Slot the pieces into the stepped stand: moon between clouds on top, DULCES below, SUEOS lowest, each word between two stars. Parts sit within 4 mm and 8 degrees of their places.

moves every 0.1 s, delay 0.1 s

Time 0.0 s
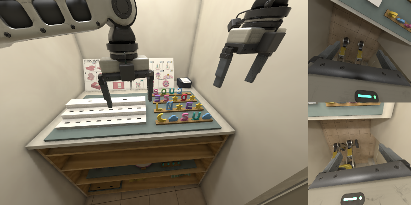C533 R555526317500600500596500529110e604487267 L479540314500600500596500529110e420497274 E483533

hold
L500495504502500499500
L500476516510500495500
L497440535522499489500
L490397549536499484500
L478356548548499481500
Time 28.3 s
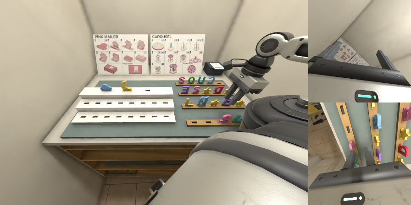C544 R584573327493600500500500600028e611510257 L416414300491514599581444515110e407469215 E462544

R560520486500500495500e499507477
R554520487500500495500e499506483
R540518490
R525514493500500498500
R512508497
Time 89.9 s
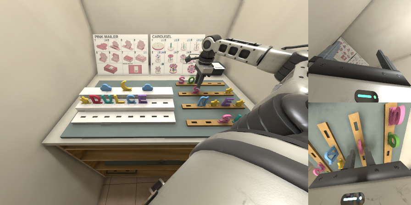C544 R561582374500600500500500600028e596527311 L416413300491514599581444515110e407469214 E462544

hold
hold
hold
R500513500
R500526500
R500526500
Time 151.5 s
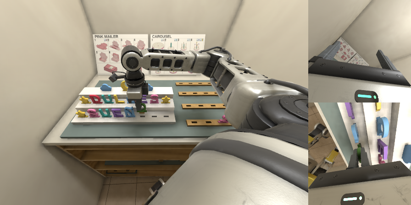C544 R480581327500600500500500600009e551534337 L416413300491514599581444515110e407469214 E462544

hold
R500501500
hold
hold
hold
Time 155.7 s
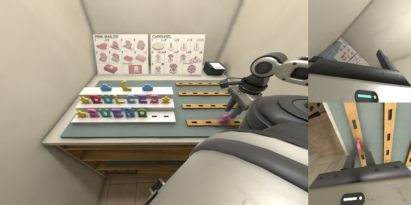C544 R579582320500600500500500600028e612516257 L416413300491514599581444515110e407469215 E462544

R499525500
R499525500
R500517500500500500472
R500508500
hold
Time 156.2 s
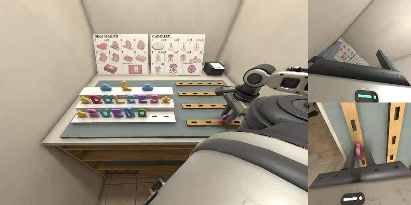C544 R578592319500600500500500600008e612516259 L416413300491514599581444515110e407469215 E462544

R500501500
R500499500
R500487500e500501495
R500471500e499498493
R499453500e499496491
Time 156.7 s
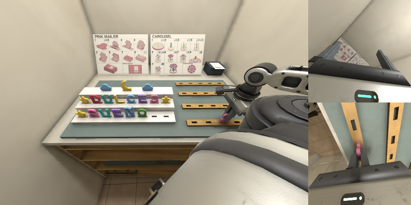C544 R578586320500600500500500600009e612516258 L416413300491514599581444515110e407469214 E462544

R495444501e499493496
R478450503e500495514
R459464506
R445482507
R438496507
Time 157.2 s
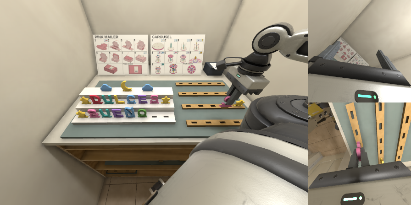C544 R563565322501600500500500600009e612514269 L416414300491514599581444515110e406469214 E462544

R436504507
R436508507
R436510506
R436511505
R437511504
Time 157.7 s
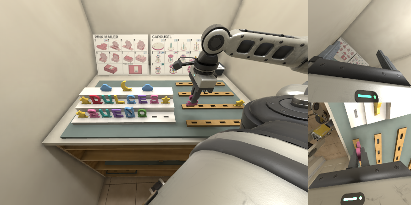C544 R530568325500600500500500600009e599522308 L416414300491514599581444515110e406469214 E462544

R438512503
R439515503e440529547
R443519502
R458521501
R474522500
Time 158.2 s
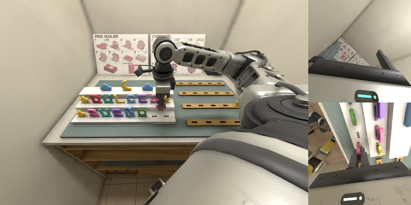C544 R500577327501600499500501600009e571536330 L416413300491514599581444515110e407469215 E462544

R488516500
R497508500
R500504501
hold
R500501500
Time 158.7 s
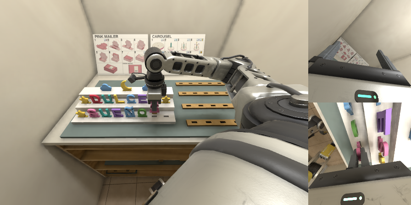C544 R497582327500600500500500600009e568539331 L416413300491514599581444515110e407469215 E462544

hold
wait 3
R500509500
R500517500
R500518500
R500514500
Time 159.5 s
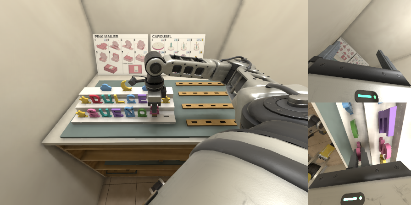C544 R497586327500600500500500600009e568541330 L416413300491514599581444515110e407469215 E462544

R500509500
R500505500
hold
hold
R500500500500500500519
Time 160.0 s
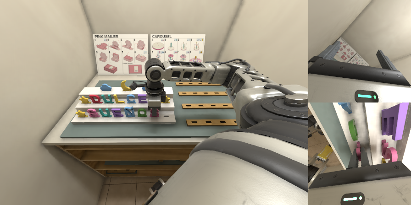C544 R497590327500600500500500600009e569541330 L416413300491514599581444515110e407469215 E462544

hold
hold
hold
R500498500
R501486500
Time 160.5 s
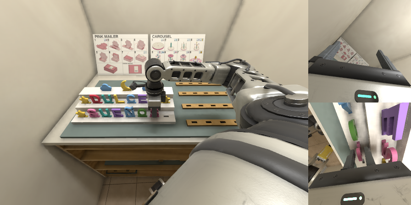C544 R497589327500600500500500600028e569541330 L416413300491514599581444515110e407469215 E462544

R505473501
R518463503
R534460506
R548469509
R556482510
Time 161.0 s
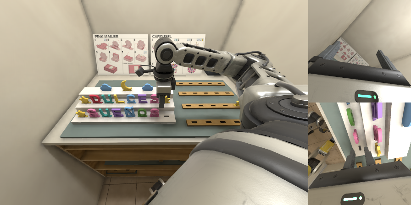C544 R510572329500600500500500600028e581532325 L416413300491514599581444515110e407469215 E462544

R560492510
R561498511
R561503511
R561506511
R561508511e523480451
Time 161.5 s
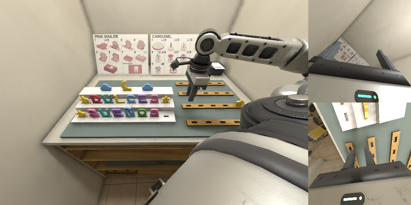C544 R542572335500600500500500600028e604517298 L416413300492514599581444515110e407469215 E462544

R561509511
R560511511
R561512511
R561511511
R560511511
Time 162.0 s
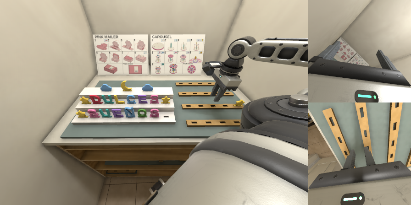C544 R575578341500600500501500600028e610511279 L415414300491514599581444515110e406469214 E462544

R560511511
R559511511e502504493
R557510511e502508498
R551509510
R538507508
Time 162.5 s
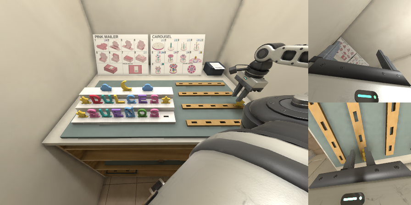C544 R606583346500600500501500600028e611512276 L416414300491514599581444515110e406469214 E462544

R525505505
R512502503
hold
hold
R499500500
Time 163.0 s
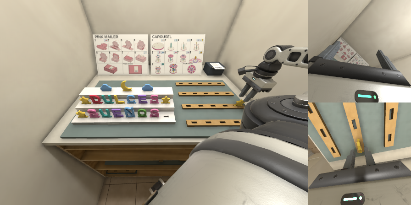C544 R613584347500600500500500600028e611513277 L416414300491514599581444515110e407469214 E462544

R500502500
R500513500
R499523500
R499522500
R500515500500500500472
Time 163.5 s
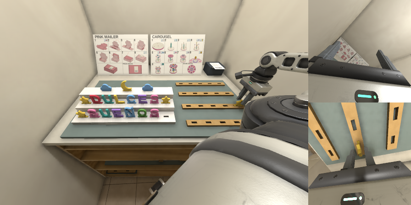C544 R612592347500600500500500600028e611515278 L416414300491514599581444515110e406469214 E462544

R500507500
hold
hold
R500499500
R500486500
R499468500
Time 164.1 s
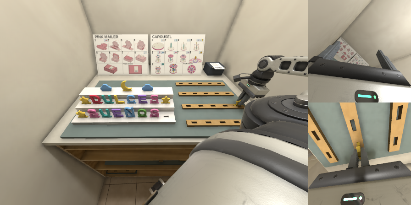C544 R612591347500600500500500600009e611514278 L416414300491514599581444515110e406469214 E462544

R498450500
R493441498
R474450494
R453466490
R440483488
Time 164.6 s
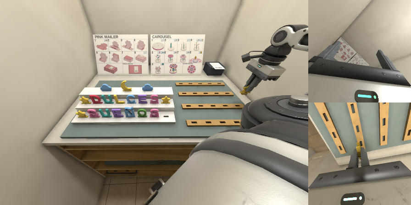C544 R602567345501600500500500600009e610508273 L416414300491514599581444515110e406469214 E462544

R436495487e500500502
R434504486e499503510
R434508486e498504516
R433510486e496506525
R433510487
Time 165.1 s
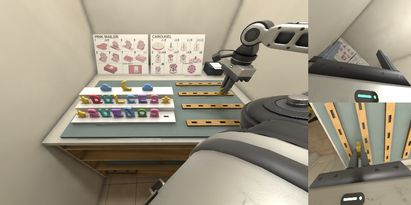C544 R567567338501600500500500600009e609509280 L416413300491514599581444515110e407469215 E462544

R433509487
R434510486
R434510486
R435510486
R436513487
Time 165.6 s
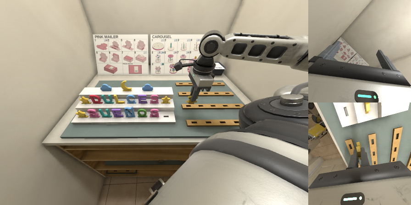C544 R532573331500600500500500600009e600520306 L416414300491514599581444515110e406469214 E462544

R440517488
R455521491
R472522494
R487516497
R496508499
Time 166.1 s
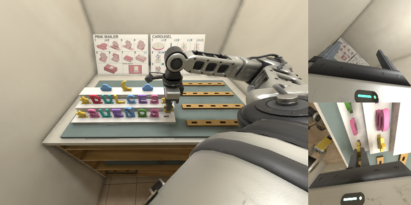C544 R512582327500600500500500600009e583536323 L416414300491514599581444515110e407469214 E462544

R500504500
hold
R500501500
hold
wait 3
R500509500
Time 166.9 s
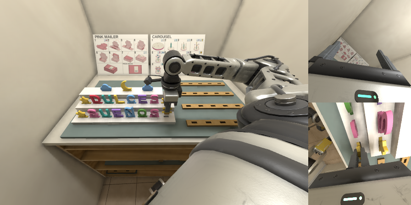C544 R512584327500600500500500600009e583536323 L416414300491514599581444515110e406469214 E462544

R500517500
R500518500
R500514500
R500509500
R500505500
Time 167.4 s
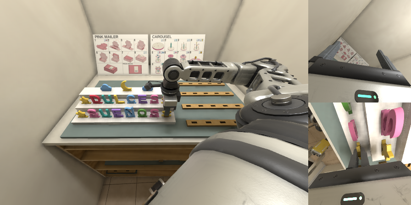C544 R511591327500600500500500600009e584538322 L416414300491514599581444515110e407469214 E462544

hold
hold
R500501500500500500519
hold
hold
